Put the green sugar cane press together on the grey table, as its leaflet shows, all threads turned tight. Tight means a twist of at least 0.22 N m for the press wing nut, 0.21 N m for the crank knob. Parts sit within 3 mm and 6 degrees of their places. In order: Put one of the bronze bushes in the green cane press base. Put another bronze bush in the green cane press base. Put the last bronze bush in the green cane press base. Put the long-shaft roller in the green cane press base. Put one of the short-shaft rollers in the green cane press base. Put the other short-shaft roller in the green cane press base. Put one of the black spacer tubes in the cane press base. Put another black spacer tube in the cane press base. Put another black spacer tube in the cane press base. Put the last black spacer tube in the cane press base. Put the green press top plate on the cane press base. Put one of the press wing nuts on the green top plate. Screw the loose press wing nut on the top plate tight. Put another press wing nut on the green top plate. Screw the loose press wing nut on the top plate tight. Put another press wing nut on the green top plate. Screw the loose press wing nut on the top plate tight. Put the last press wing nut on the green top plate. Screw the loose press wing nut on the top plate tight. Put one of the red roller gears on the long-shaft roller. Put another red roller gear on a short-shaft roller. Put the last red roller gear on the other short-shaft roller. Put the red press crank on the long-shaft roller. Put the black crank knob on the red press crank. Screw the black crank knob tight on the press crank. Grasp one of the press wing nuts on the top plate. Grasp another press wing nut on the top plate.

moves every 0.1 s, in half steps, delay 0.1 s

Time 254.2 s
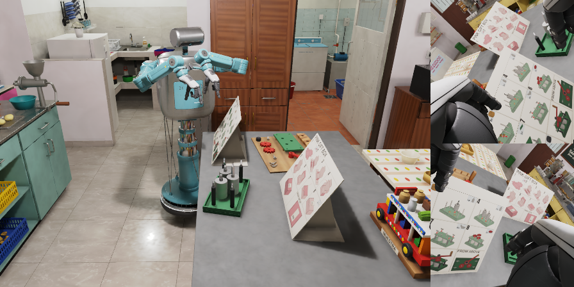C524 R472635696502600501573499431071t515488623i516604624m506544574e397621741 L497635722497600499430499571070t515513623i516399625m506456574e539608778

B497553476
B497556474
B497558473
B496561472
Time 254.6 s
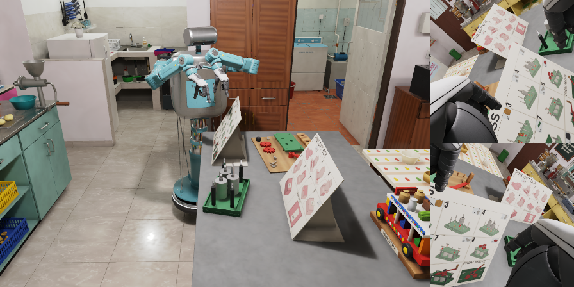C524 R484635701502600501567499426071t515488623i516604624m506544574e412621753 L511635726497600499436499577070t515513623i516399625m506456574e556608779

B496564471
B496566469
B497568468
B497570468
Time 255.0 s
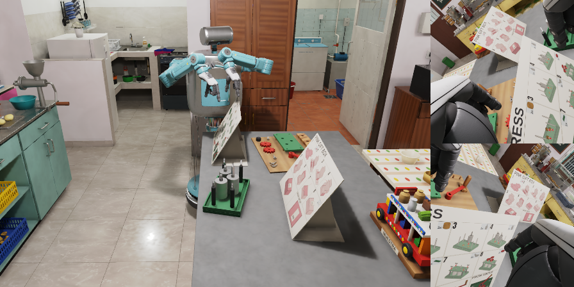C524 R498635707502600501560499420071t515488623i516604624m506544574e430621765 L528635729497600499443499582070t515513623i516399625m506456574e577608778

B496571468
B496571467
B496572467
B496573467
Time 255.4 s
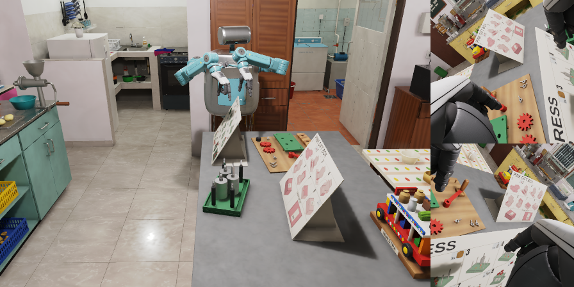C524 R514635712502600501551499414071t515488623i516604624m506544574e453621776 L546635731497600499452499588070t515513623i516399625m506456574e599608774

B496573467
B496572467
B496571467
B497571467
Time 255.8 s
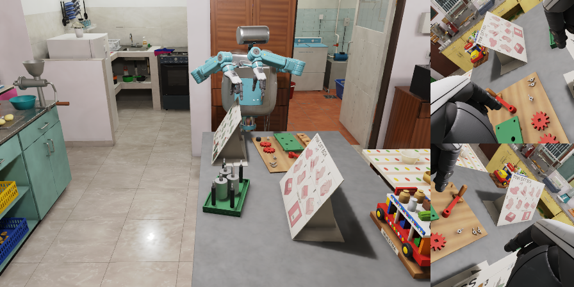C524 R532635715502600500542499409071t515488623i516604624m506544574e477621785 L565635731497600500461499592070t515513623i516399625m506456574e623608768

B497570468
B496568469
B496566470
B496564470
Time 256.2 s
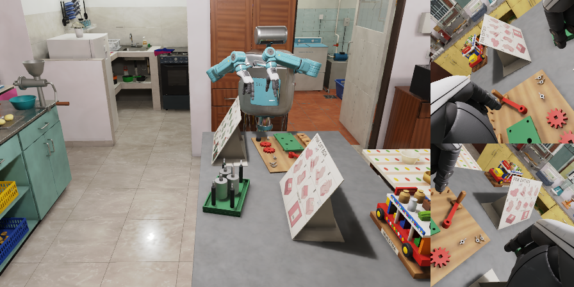C524 R548635716502600500533500406071t515488623i516604624m506544574e501621792 L583635728497600500470499596070t515513623i516399625m506456574e644608760

B497562471
B497559473
B497556474
B497553476
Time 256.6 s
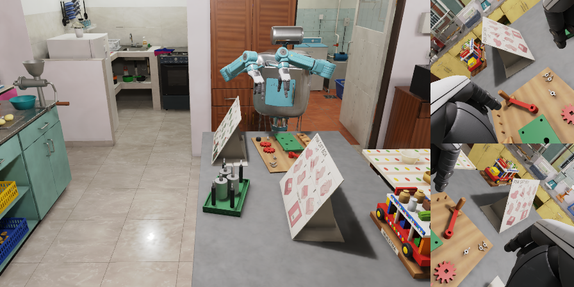C524 R563635716502600500525500403071t515488623i516604624m506544574e523621795 L598635725497600500479499598070t515513623i516399625m506456574e662608751

B497550477
B497546479
B497543480
B497539482
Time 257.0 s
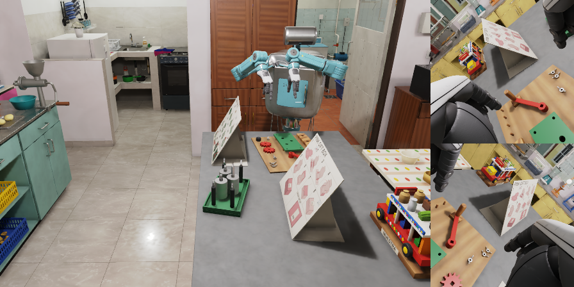C524 R574635715502600500518500402071t515488623i516604624m506544574e540621797 L610635721497600501486499599070t515513623i516399625m506456574e677608742

B497534484
B498530486
B498526488
B498521491
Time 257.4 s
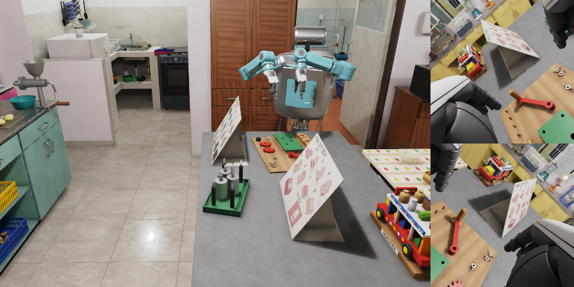C524 R582635714502600500513499401071t515488623i516604624m506544574e553621797 L618635719497600501491499600070t515513623i516399625m506456574e686608736

B499516493
B499512494
B500508496
hold
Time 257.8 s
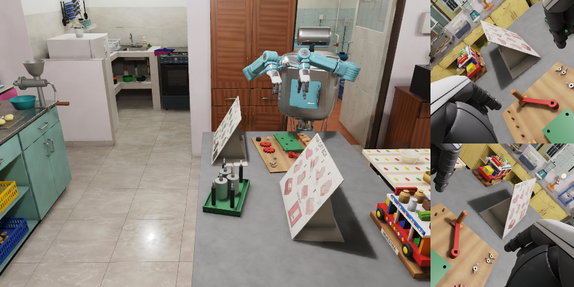C524 R585635713502600500511500401071t515488623i516604624m506544574e559621797 L622635717497600501493499600070t515513623i516399625m506456574e691608732

hold
hold
hold
hold
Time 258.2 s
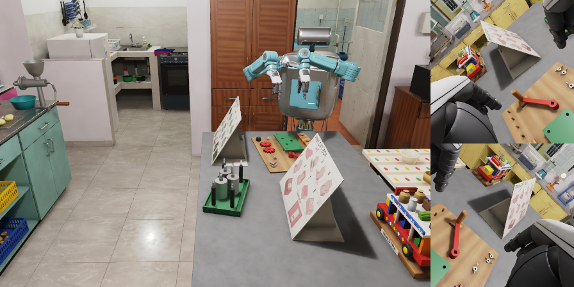C524 R585635713502600500511500401071t515488623i516604624m506544574e560621797 L622635717497600501493499600070t515513623i516399625m506456574e691608732

hold
hold
R500518500501500496500 L502518501499500504500e511504495
R502538501501500489500t500504501i500496501 L504538501499498511500t500497501i500501500e526506491
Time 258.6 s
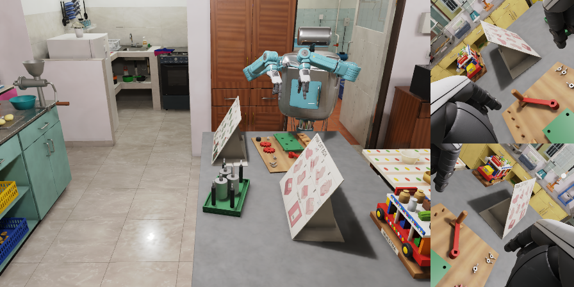C524 R586636713503600500511499401071t515488623i516604624m506544574e560621797 L622635717496600501493499600070t515513623i516399625m506456574e691608732

R501562502503502487500t500509501i500491501 L508560500497496513500t500492501i500507500e534516488
R502576501502502483500t500513501i500487501 L509578504498496517500t499489501i499510500e540534487
R503598503502502477500t500513501 L512598505498498521500t499488501
R503610503503502472500i500491499 L511610503497496526500t500488500i500508499
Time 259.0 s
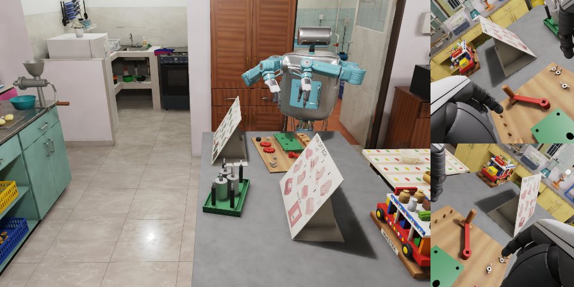C524 R587650714515599501511499401056t515497624i516592626m506544574e558630800 L623650718484599499491499600056t515503624i515408626m506456574e698612729

R505616503502502470500i500497500 L512616505497496528500t500489500i500503500
R503614503502502470500t499502498i499496500 L512616505496496530500t500496500i500504500
R503614503503500472500t499500499i499499500 L512614505495496528500t500496500i500503500e550576507
R505610503503500472500i500494500m500500499 L512610505497496526500i500504500m500500499e544566511
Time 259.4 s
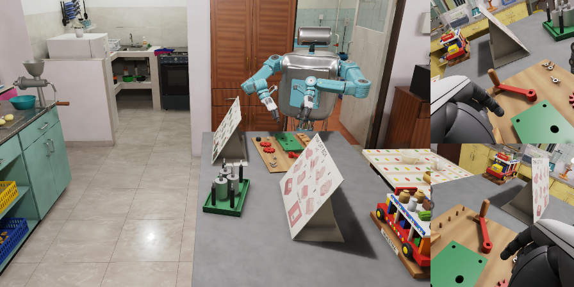C524 R588675714536593503509499400045t515505625i515587626m506544574e558646806 L625675718464593495488500599043t515493624i515414626m506456574e709630728

R504594501502502477500t500501500i500499500m500500501 L510594506496498524500t500499500i500501500m501500500
R502572501501502481500t500504500i500499500m500500501 L507576504497498519500t500499500i500502500
R502550501501500487500m500500501 L507552502497498513500t500495500i500506500m500500499
R501532502500500494500t500499500 L504532501498498507500t500499500i500501500m499500500
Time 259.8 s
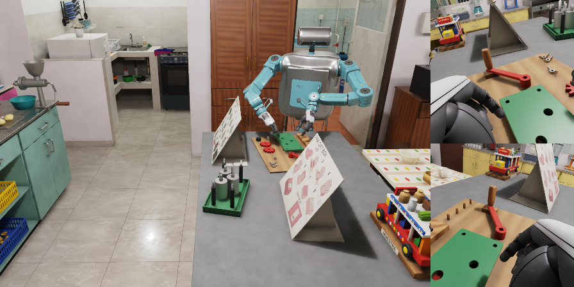C524 R590693715551586504509499400042t515507625i515584626m506544575e562657808 L626693719449586493487501599040t515492624i515417626m507456574e717643731

R501516502t500503500i500495500m500500499 L502514499i500498500
Rt500501500i500500499 L500504500501500502500m500500501
R500500500500500500500t500503500i500498500 L500500500
Rt500501500i500503500
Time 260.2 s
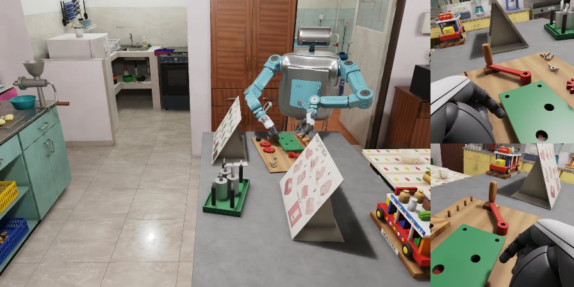C524 R590696715553585504509499400039t515508625i515582625m506544574e564659809 L626696719447585492486501599039t515490625i515416626m506456574e719647732

Rm500500501 Le497490497
L498500501e491472490
Le483456484
Le481448483
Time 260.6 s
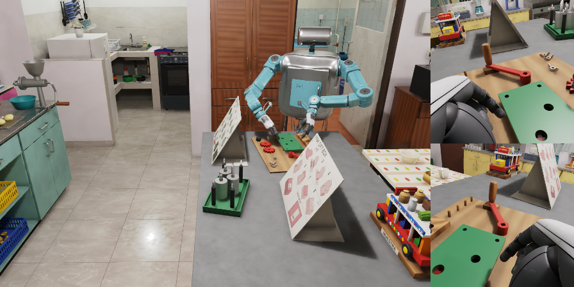C524 R590696715553585504509499400040t515509625i515584625m506544575e564658809 L626696720447584492486501599040t515491625i515416626m506456574e718644732

Le479446485
Le478444487
Le481456493
hold
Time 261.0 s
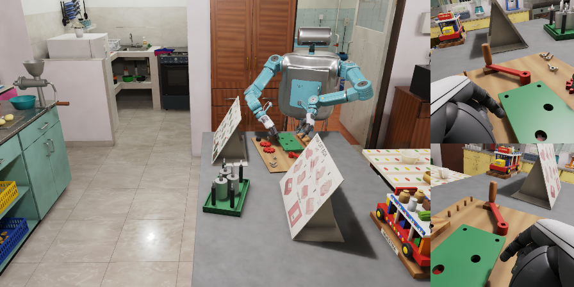C524 R590696715553585504509499400040t515509625i515584625m506544575e564659809 L626696719447584492486501599040t515491625i515416626m506456574e713633728

hold
L502500499
hold
hold
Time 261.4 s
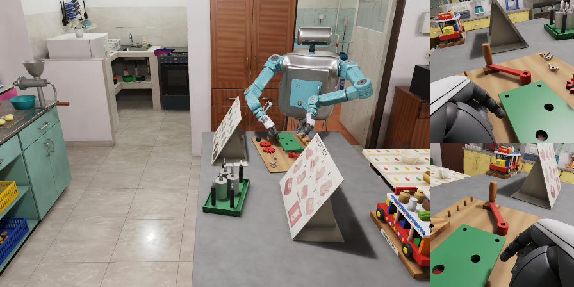C524 R590696715553585504509499400040t515509625i515584625m506544575e564658809 L626696719447585492486501599040t515491625i515416626m506456574e712630728

Re490492501
Re480478501
Re475470501
Re477468498
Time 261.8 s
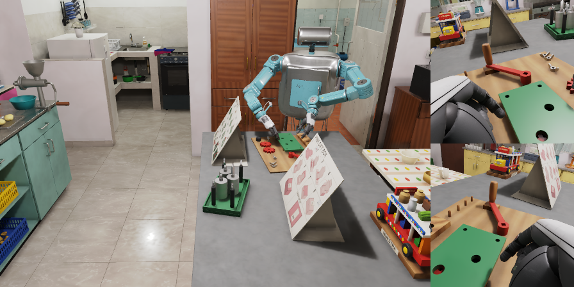C524 R590696715553585504509499400040t515509625i515584625m506544575e562656809 L626696719447585492486501599040t515491625i515416626m506456574e712630728

R500500500e479468498
Re481468497
Re484468496
Re486466495
